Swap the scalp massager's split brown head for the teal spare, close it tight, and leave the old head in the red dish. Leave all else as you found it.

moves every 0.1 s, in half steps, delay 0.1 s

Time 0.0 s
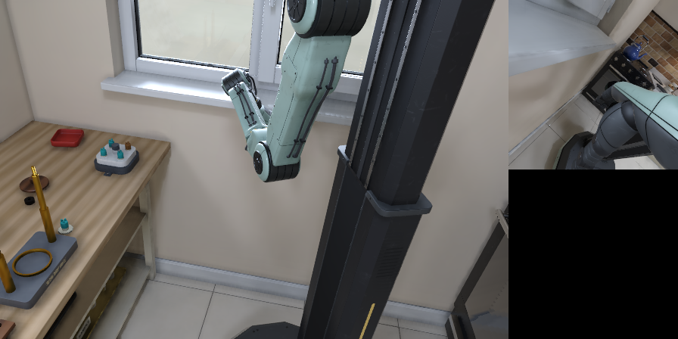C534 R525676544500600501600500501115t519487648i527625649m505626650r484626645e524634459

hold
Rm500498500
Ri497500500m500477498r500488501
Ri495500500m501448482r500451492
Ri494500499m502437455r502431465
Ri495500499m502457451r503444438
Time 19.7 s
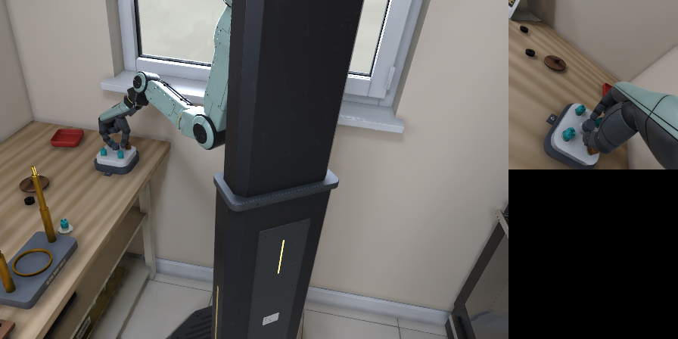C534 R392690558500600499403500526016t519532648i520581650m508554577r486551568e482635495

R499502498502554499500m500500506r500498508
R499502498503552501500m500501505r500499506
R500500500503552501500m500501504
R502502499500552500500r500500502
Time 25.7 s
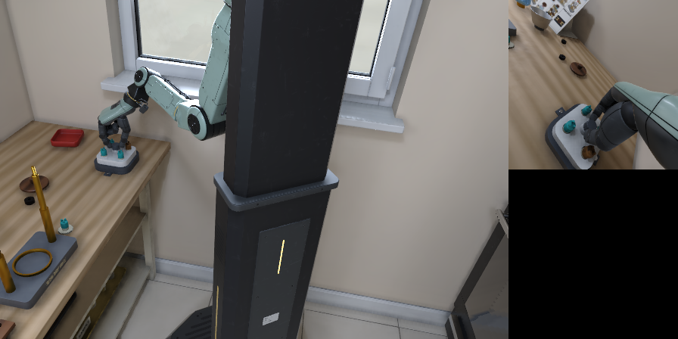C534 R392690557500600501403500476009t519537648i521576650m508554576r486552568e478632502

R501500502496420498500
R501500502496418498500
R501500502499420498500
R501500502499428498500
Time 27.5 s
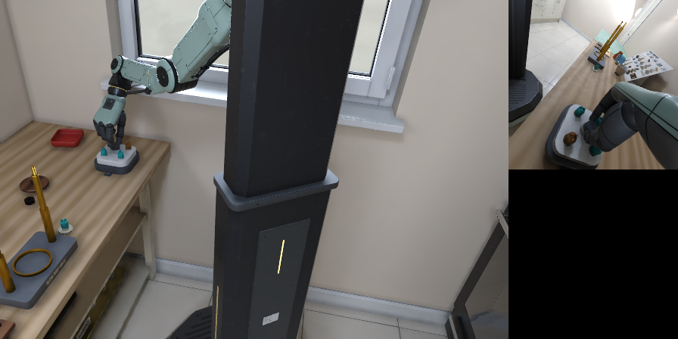C534 R392690557500600500470500405009t518536648i521575650m508554575r486552568e453610528

hold
R501500502t502510498i502490497
R502500503t500501500i500499500
R504498502500512500500t500499500i500501500
R503498501500528500500
R500498500500548500500t500499500
R500498500500566500500t500499500i500500499
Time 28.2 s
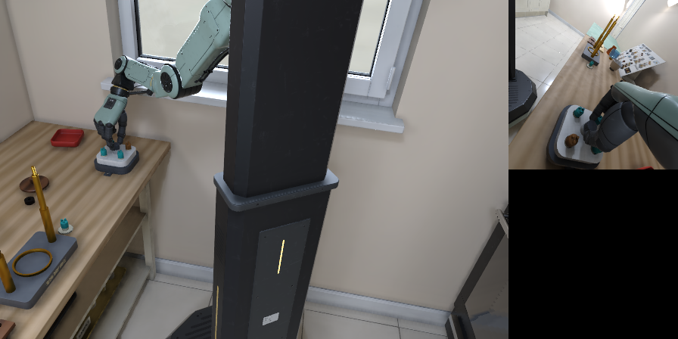C534 R392690557500600500456500410012t518535649i521578651m508554575r486552568e456613526

R500498500500576500500t500496500i499502499
R501500502501582502500t500497500i499503500
R501502502501582502500i499502500
R502502499501578502500
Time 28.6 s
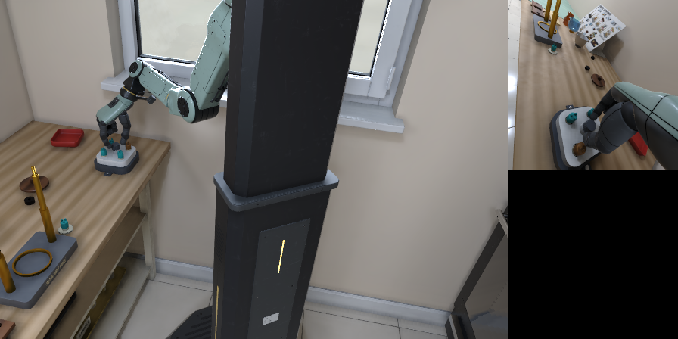C534 R392690558501600500409501458017t518532649i520581650m508554576r486552568e472628510

R501500497501574502500
R499500498501568502500i500499500
R499502498501564502500
R499502498502562499500
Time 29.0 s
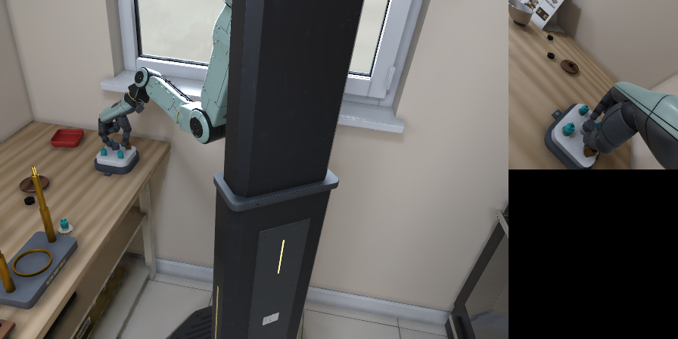C534 R392689558500600499400500504017t518532649i520581650m508554575r486552568e479633500

R500502500502558499500
R500502500503554501500
R500502500503552501500t501500500i500501500m500499503r500499503
R499502498502552499500m500499505r500498504
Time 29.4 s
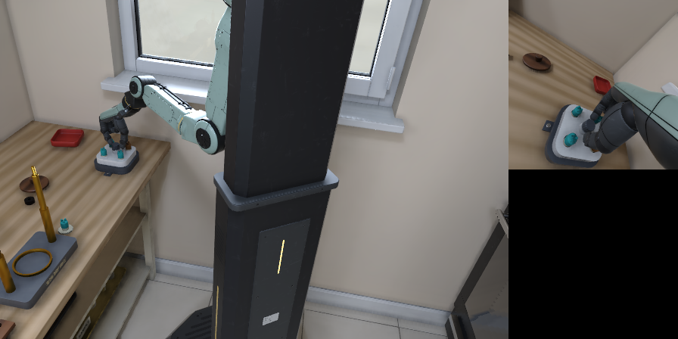C534 R392690558500600500412500547016t518531649i520580650m508554576r486552568e485636491

R499500498502552499500m500499506r500498505
R500502500502552499500t501500500i500499500m500500506r500499506
R500502500500552500500i500499500m500500506r500499506
R500500500500554500500m500500506r500499505
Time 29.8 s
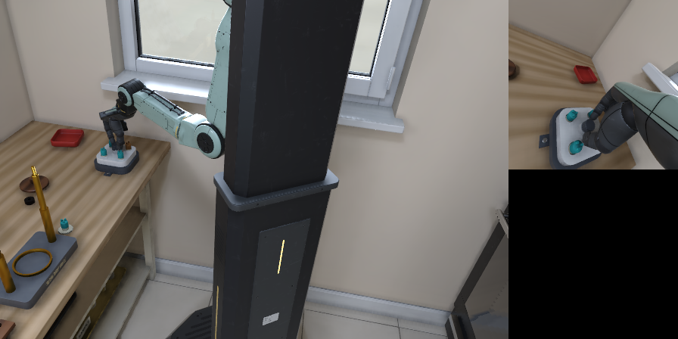C534 R392690558499600500441500581016t519531649i520581650m508552584r486549576e485636487

R500500500501556497500m500499504
R499502498501558497500m500500503r500500502
R499502498500560500500
R499502498499566498500
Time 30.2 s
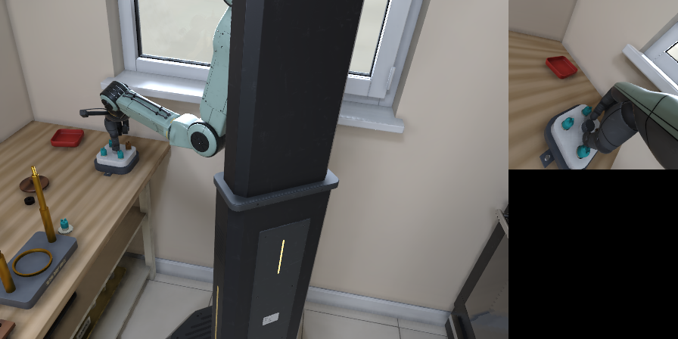C534 R392690557499600500482500598016t519531649i520581650m508552589r486548579e479635488

R498500501499572498500
R498500501501574497500
R499500498499578498500
R499500498499582498500
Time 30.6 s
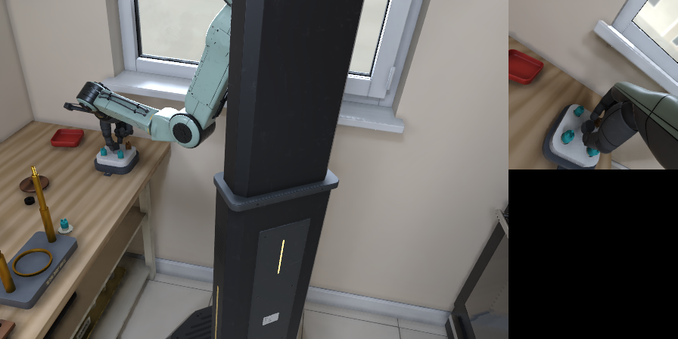C534 R392690557499600501539500592016t519531649i520581650m508552589r486548580e464630492

R500500500498582497500
R500500500498578497500
R500500500496574498500
R500500500497566499500
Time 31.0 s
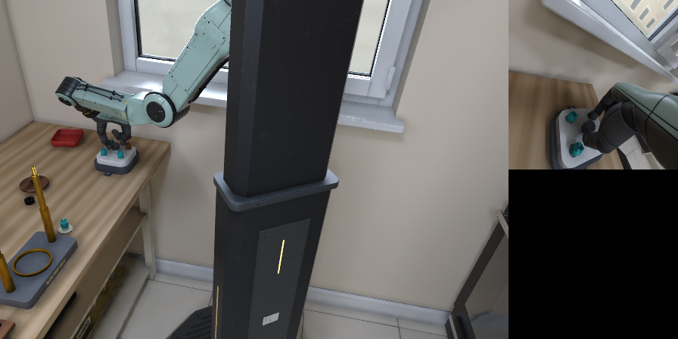C534 R392690558499600501584500554016t519531649i520581650m508552589r486548580e446619501

R500498500497560499500
R500500500497556499500
R500500500497548499500
R500498500497526499500
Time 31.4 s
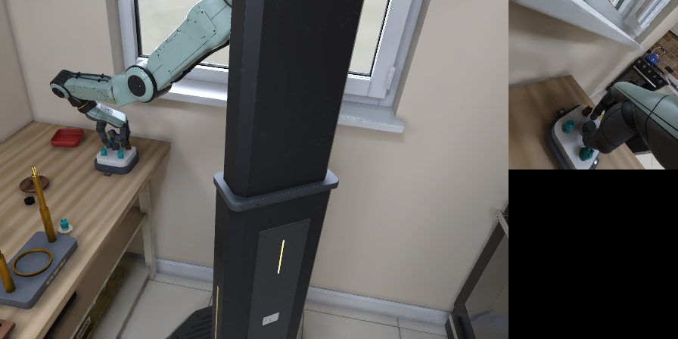C534 R392691558500600501598500518016t519531649i520581650m508552589r486548580e437609508

hold
hold
hold
R500500500500498500500t500502500i500496500
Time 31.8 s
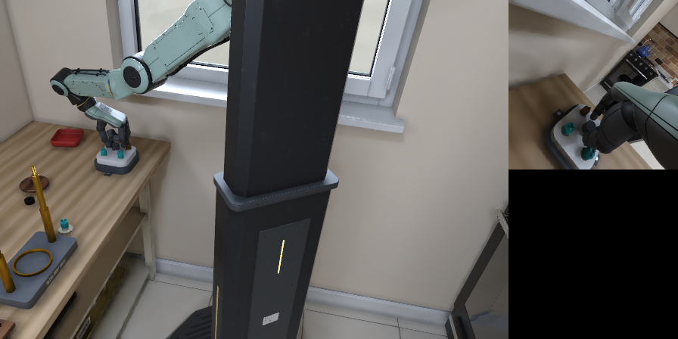C534 R392690557500600500599500511016t519531649i520581650m508552589r486548580e434605511

Rt500505500i500494500
R500500500500496500500i501494500
R500500500500494500500t500499500i501494500
R502500499500490500500t501503499i501496499
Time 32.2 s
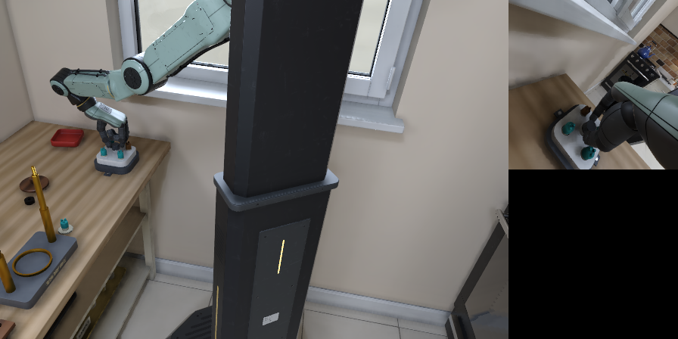C534 R392690558500600500599500514011t519534649i521576651m508552589r486548580e434605511

R500500500500484500500t501510498i501490497m500500498r500500498
R500500500500474500500t501518496i502485495m500500496r500500496
R500500500500462500500t501520494i503483494
R500500500500446500500i503482494m500500496r500500497
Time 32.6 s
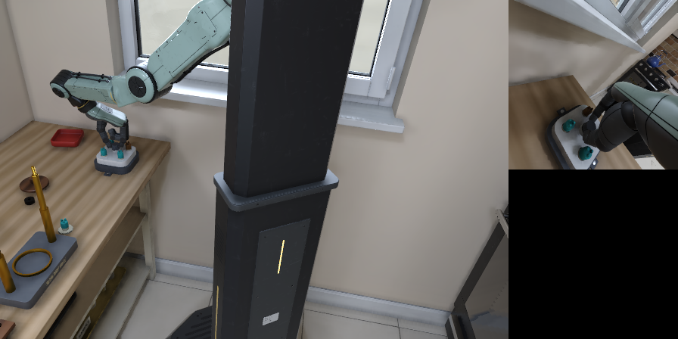C534 R392690558500600500594500534009t520535649i521574650m508552586r486548576e439612506

R500500500500434500500m500500496r500500497
R502500499503426501500t501518495m500500496r500500497
R502500499503422501500m500500496r500501497
R502500499501420502500m500500496r500501497
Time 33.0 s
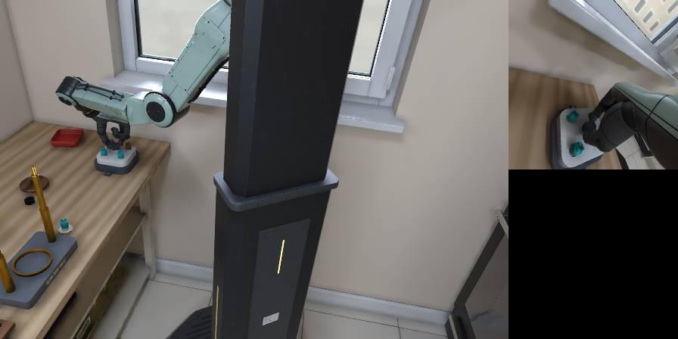C534 R392690558500600500562500578009t520535648i521574650m509552581r486549572e454625496

R502500499501420502500
R502500499501420502500m500501497r500501497
R502500499501424502500
R502500499501430502500
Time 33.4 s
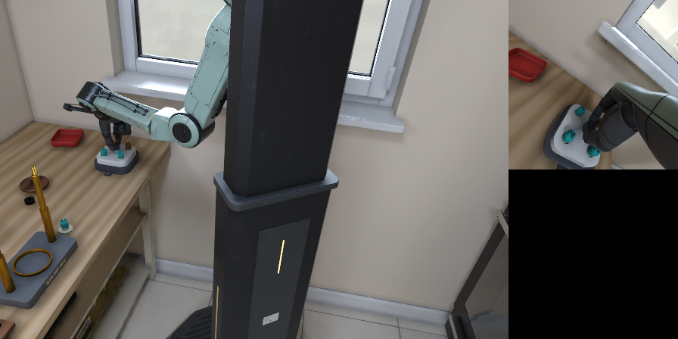C534 R392690558500600500513500599009t520535648i521574650m509553577r486550569e468631491

R502500499501432502500m500501499r500502499
R503500501500436500500
R504500500498442501500
R503502498499444503500
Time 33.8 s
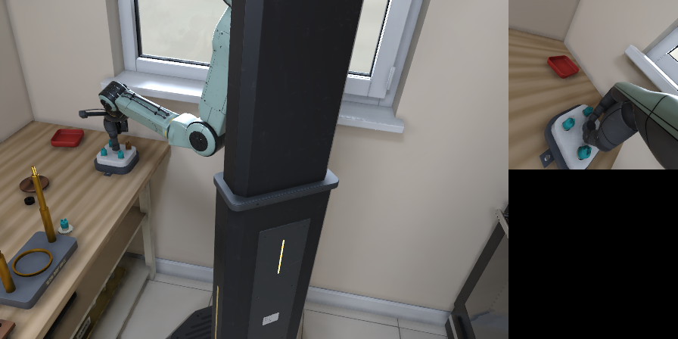C534 R392690558501600500464500593010t520535648i521574650m509554576r486552568e480635488

R502502499499444503500
R503500501498446501500
R504500500498446501500
R503502501498446501500
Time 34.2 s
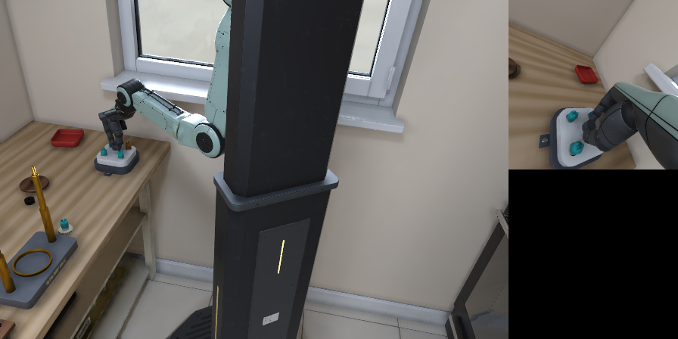C534 R392690558500600501425500566009t520536648i521575650m509554576r486552568e485636488

R503502501498446501500
R504500500498448501500
R503500501498448501500t499517495i503480493
R503502501497444499500
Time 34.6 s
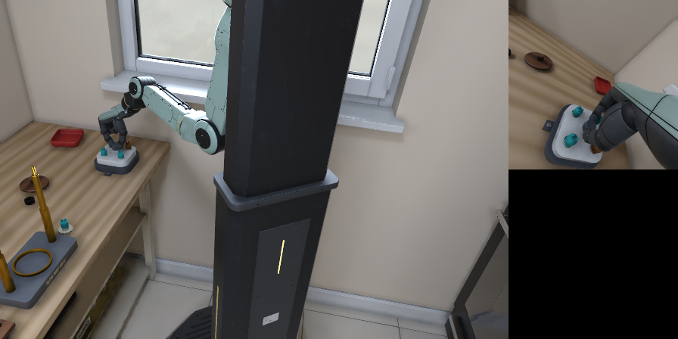C534 R391690557500600501405499531009t520536648i521575650m509554576r486552568e484635492

R503502501499440498500
R504500502499438498500
R504500502497434499500
R504502502497428499500
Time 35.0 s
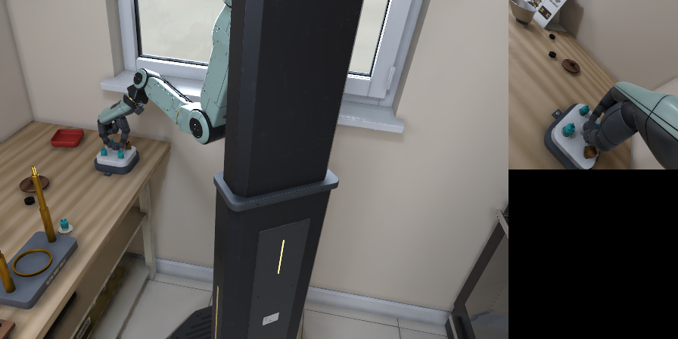C534 R392690557500600501401500483009t519537648i521575650m509554576r486552568e477632502

R504500502497424499500
R502500503497420499500
R502500503498418497500
R502500503498422497500
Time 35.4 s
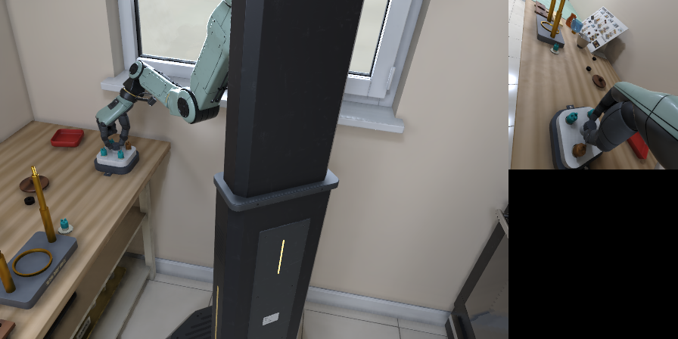C534 R392690557499600501429500430009t519537648i521575650m509554576r486552568e465623517

R502500503499428498500
R501500502499434498500
R501500502499456498500
hold
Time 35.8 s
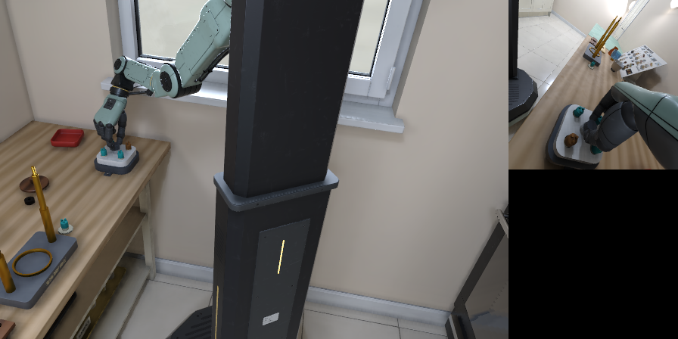C534 R392690557499600500468500405009t518537648i521575650m509554576r486552568e454611527

R501498502499498498500
hold
Rt501514496i503483495
R501500502499500498500t501506498i501493498
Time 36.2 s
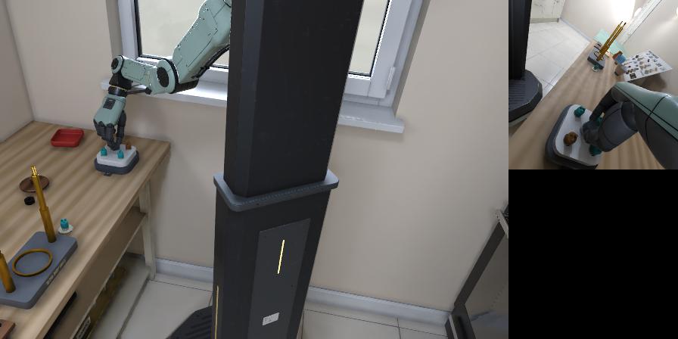C534 R392690557500600500469500405009t518536648i521575650m509554576r486552568e453610527

R501500502500498500500t500499500i500501500
R501498502500508500500
R501496502500526500500t500499500
R501498502500546500500t500499500i500500499
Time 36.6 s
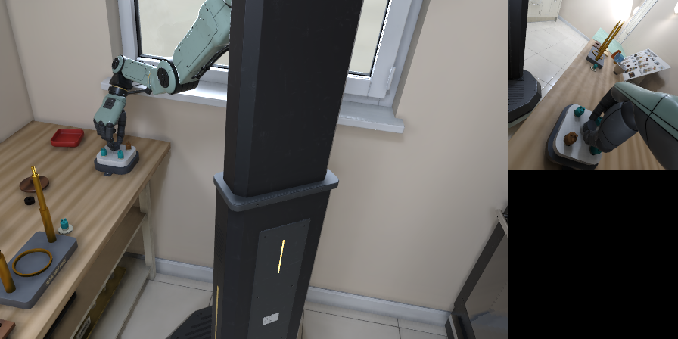C534 R392690558500600500461500408012t518535648i521578651m509554576r486552568e455613526

R501498502500562500500t500498500i500501500
R500498500500574500500t500497500i499502500
R500500500500580500500t500498500
R502500499501582502500
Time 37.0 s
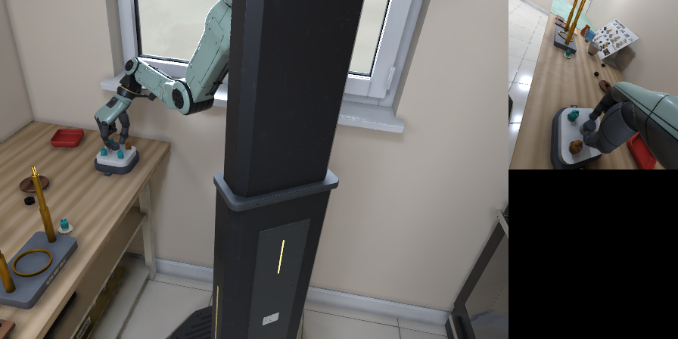C534 R392689558501600500424500435015t518533648i520580651m509554576r486552568e465622518

R501500497501578502500
R501502497501576502500
R500502500501570502500
R500502500501564502500m500499503r500499503
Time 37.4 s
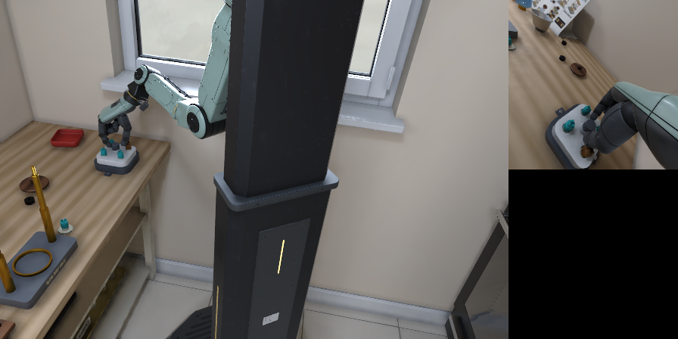C534 R392689557500600499401500489016t518532648i520581651m509554576r486552568e477631503

R499500498502562499500
R499500498502560499500
R500502500503556501500t501500500m500500502r500499502
R500502500503554501500m500499505r500498504
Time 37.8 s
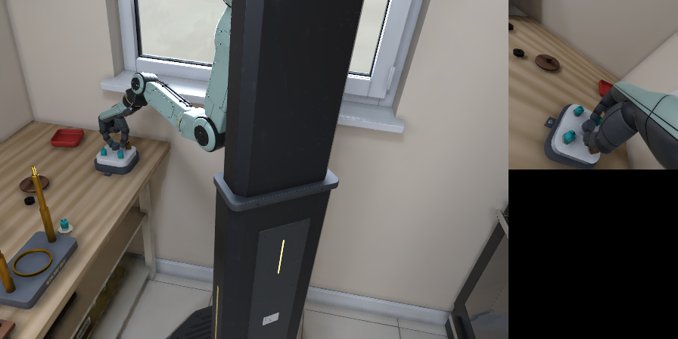C534 R392689558500600500408500540016t518532648i520581651m509553579r486551571e484636491

R499502498502554499500t501499500m499499506r500498505
R499502498502554499500m499500506r500499506
R500502500500552500500m500500506
R500500500500552500500m500500503r500500503
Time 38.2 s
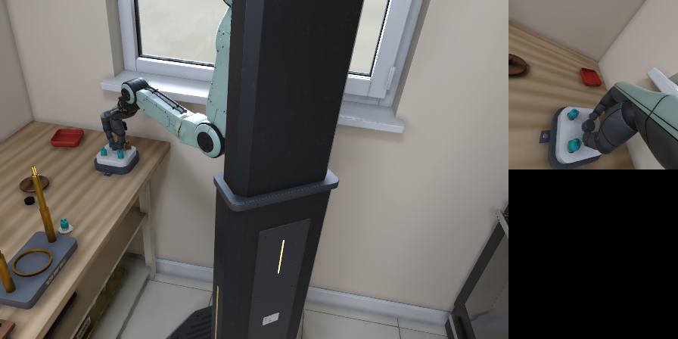C534 R392689558499600500433500574016t519531648i520581651m508552587r486549578e485636487

R500500500502554499500m500500503
R499500498502556499500
R497502499499558498500
R498502501499560498500
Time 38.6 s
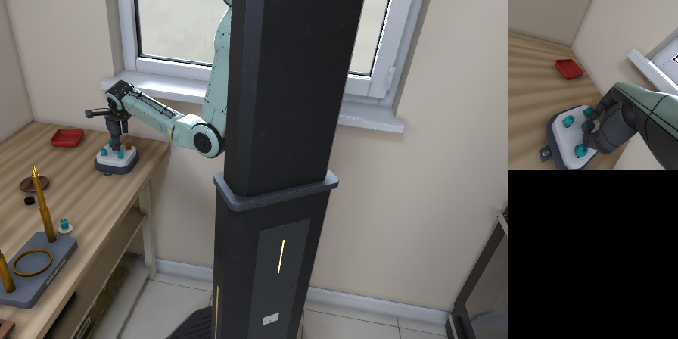C534 R392689557499600500464500593016t519531648i520581651m508552589r486549579e483636487

R500500500501564497500
R499500498501570497500
R497500499499574498500
R498500501499578498500
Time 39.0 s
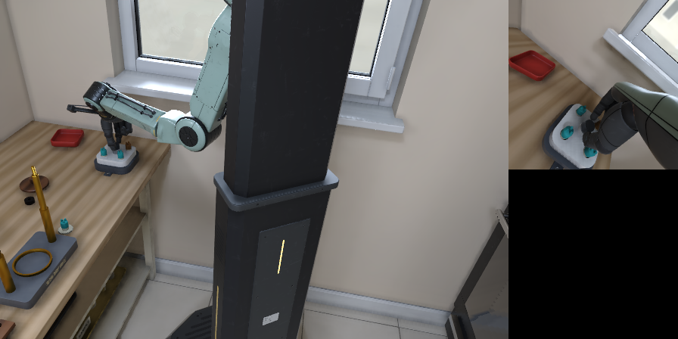C534 R392690558499600500515500599016t519531648i520581651m508552589r486549579e472633490

R499500498499582498500
R500500500499582498500
R500500500498578497500
R500500500498574497500
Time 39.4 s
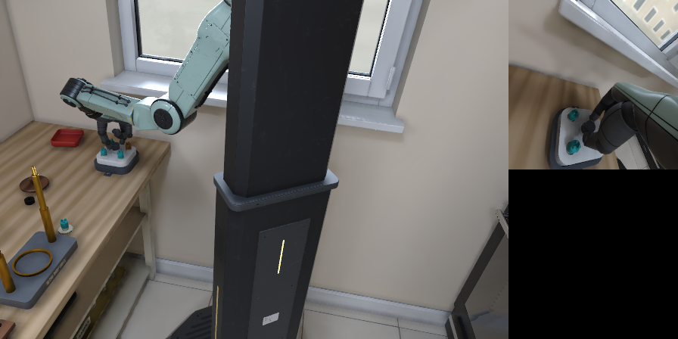C534 R392690558499600501575500567016t519531648i520581651m508552589r486549579e450622498

R500500500496568498500
R500500500497562499500
R500500500497556499500
R500500500497548499500
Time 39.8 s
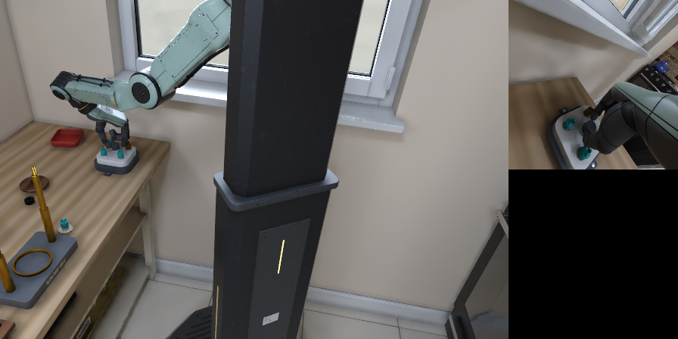C534 R392690558500600501597500524016t519531648i520581651m508552589r486549579e437609508

R500498500497528499500
hold
hold
hold
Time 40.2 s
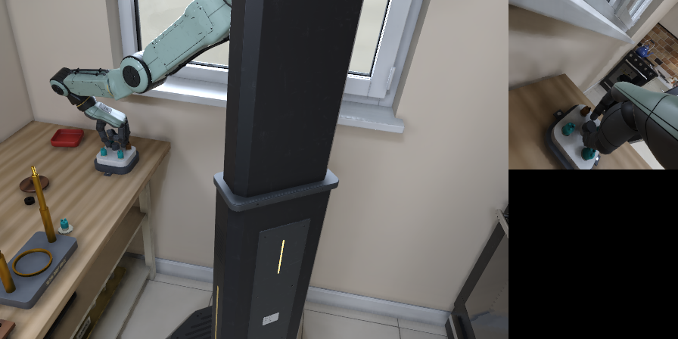C534 R392690558500600500599500511016t519531648i520581651m508552589r486549579e433604512

R500500500
Rt500501501i500495500
R500502500500498500500t500504501i501493500
R500502500500496500500i501492499
R500500500500496500500t500506500i501492500
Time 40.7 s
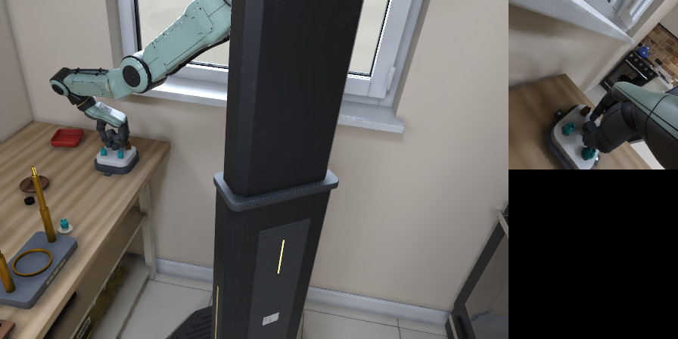C534 R392690558500600500599500513012t519533649i521576651m508552590r486549579e433604511

R500500500500494500500t501506498i501494498
R500500500500490500500t501512496i502488496m500500497r500500497
R502500499500482500500t502518494i503481493m500499496
R500500500500472500500t501519495m500500496r500500496
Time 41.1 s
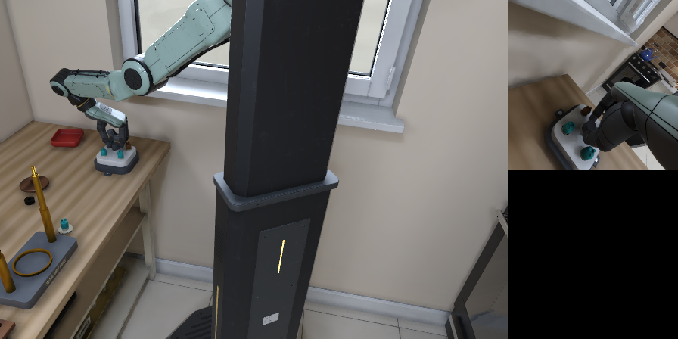C534 R392690558500600500598500519009t520535649i521574650m508552588r486549577e436608509

R500498500500460500500m500500496r500500497
R500498500501444502500m500500496r500500497
R502500499501432502500m500500496r500501497
R502500499502426499500m500500496r500501497
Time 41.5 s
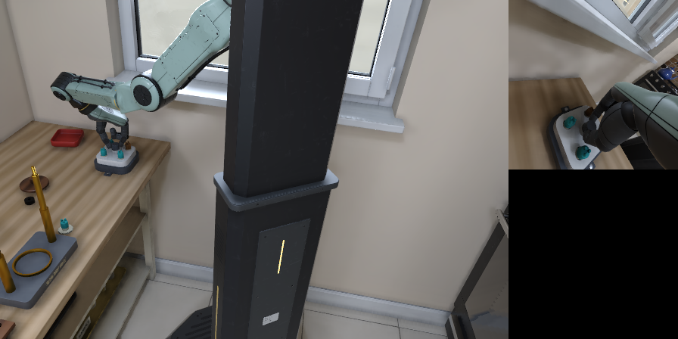C534 R392690558500600499588500547009t520535649i521574650m508552583r486549574e443616503

R502500499502422499500
R502500499501420502500m500500496r500501497
R502500499501420502500
R503500501501420502500
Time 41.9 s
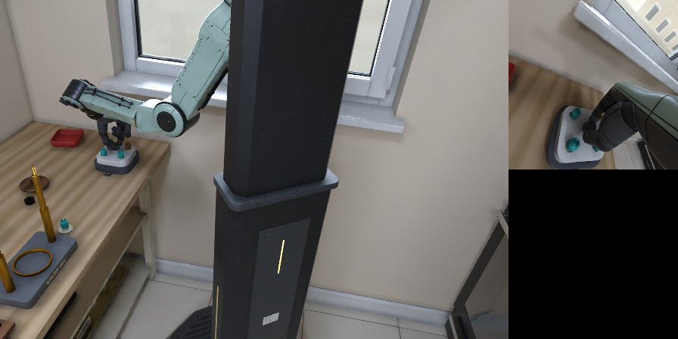C534 R392690558500600499547500588009t520535649i521574650m508552579r486550570e459628494

R503500501501424502500m500502499r500501498
R502500499501430502500
R502500499501434502500
R503500498501438502500
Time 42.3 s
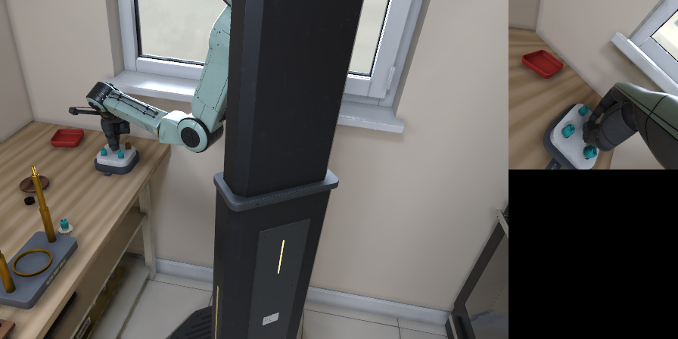C534 R391690558501600500491500600009t520535649i521574650m508554576r486552567e475634489

R504500500499442503500
R503500501499444503500
R503502501498446501500
R503502501498446501500
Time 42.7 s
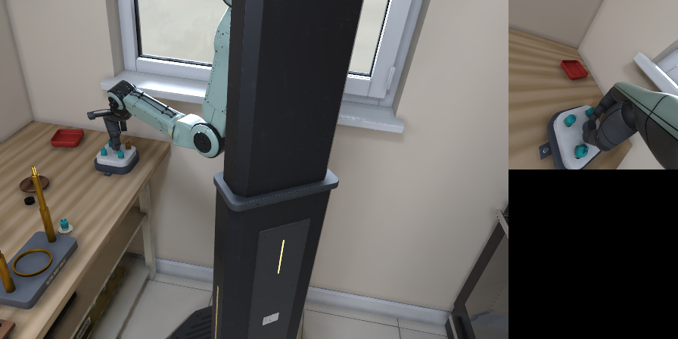C534 R392690558501600500443500582009t521536649i521574650m508554576r486552567e484636487

R503502501498446501500
R503500501498446501500
R503500501498446501500
R503502501498448501500
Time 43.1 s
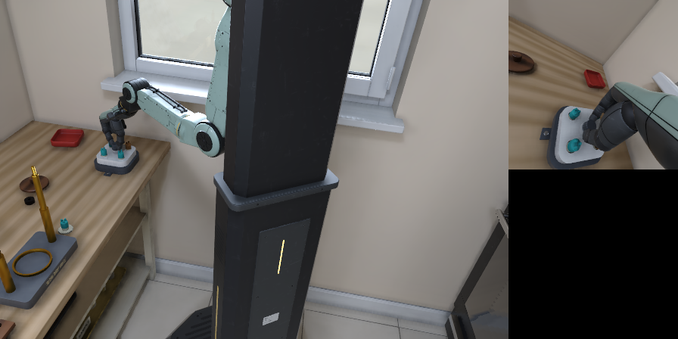C534 R391690558501600501417500556009t521536649i521574650m508554576r486552567e485636489

R503502501498448501500t499516495m500500499
R503502501498444501500
R504500502497440499500
R504500502497438499500
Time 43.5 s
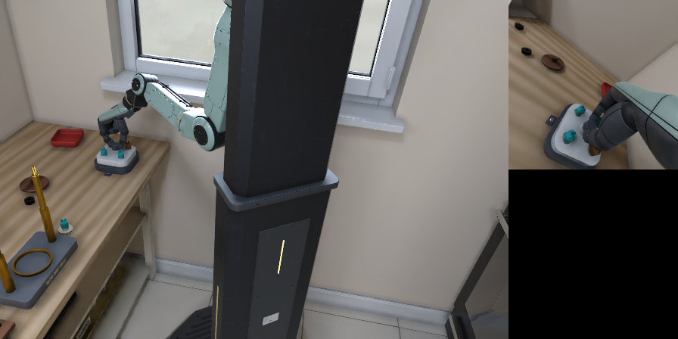C534 R391690557500600501402500518009t520536649i521575651m508554576r486552567e482635495

R504500502497432499500
R504500502497426499500
R502500503499424498500
R502500503499420498500
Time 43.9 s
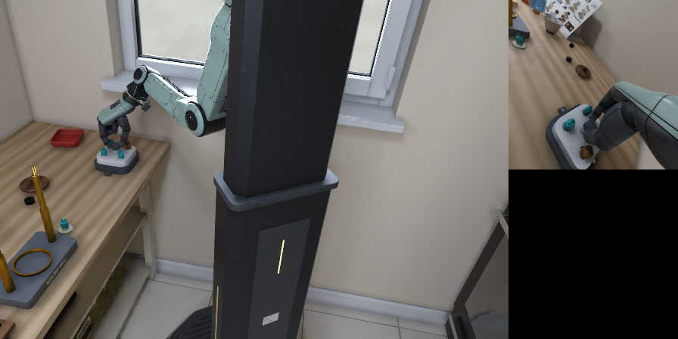C534 R392690557499600501409500459009t520537648i521575651m508554575r486552567e472628510

R502500503496418498500
R502500503496422498500
R502498503499430498500
R501498502499438498500
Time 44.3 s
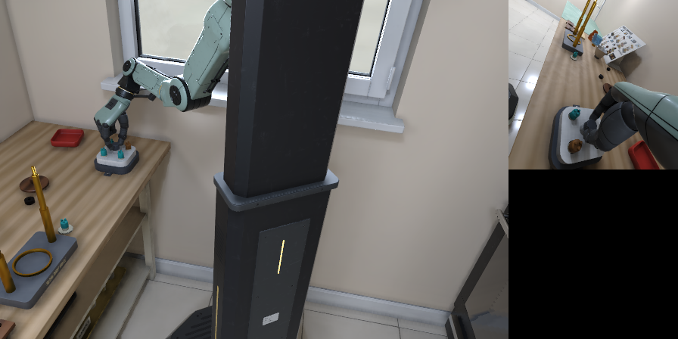C534 R392690557499600501442500418009t519537648i521575651m508554575r486552567e461618521

R503498501499462498500
R504498502499488498500
R501498502499498498500
hold
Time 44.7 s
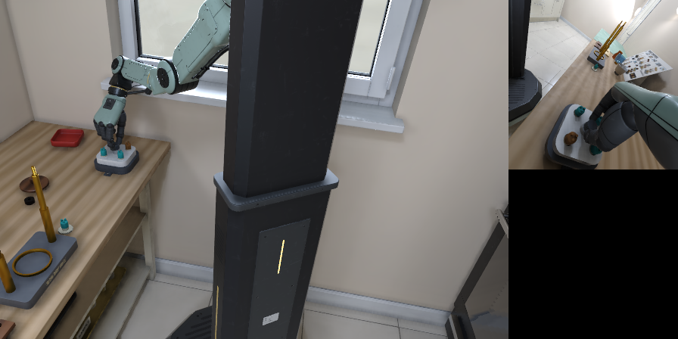C534 R392690557499600500469500405009t518537648i521575651m508554575r486552567e453610528

hold
R501498502499500498500t501511497i503484495
Rt500504499i501495499
R501496502500512500500t500499500i500501500
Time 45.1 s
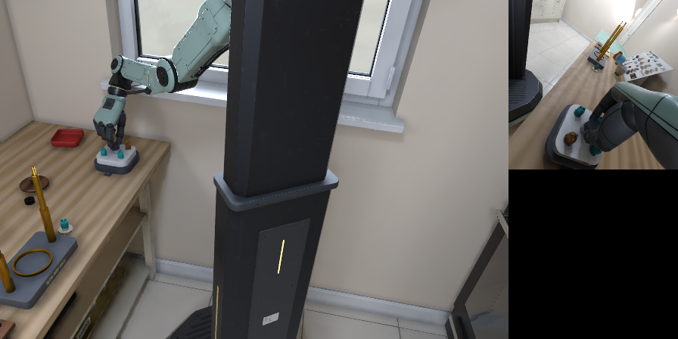C534 R392690557500600500470500405009t518536648i521575651m508554575r486552567e452610528

R503496501500530500500
R503496501500548500500t500499500
R501498502500562500500i499500500
R500498500500574500500t500497500i499501499
